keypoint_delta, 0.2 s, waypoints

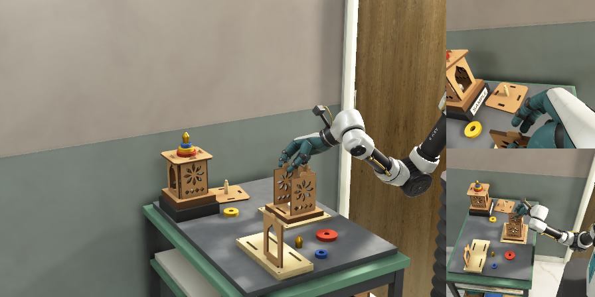R 176 592 1645, -62 73 -29, -40 3 92, 21, tips 15 28 124, 24 65 125, 6 64 125, -10 39 64, -21 38 58. Base. Camera 748, -1 31 95, 100 2 0

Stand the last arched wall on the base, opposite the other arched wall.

R499487500502499495498499503t500500500i500500500m500500500r500500500l500500501 B500500500
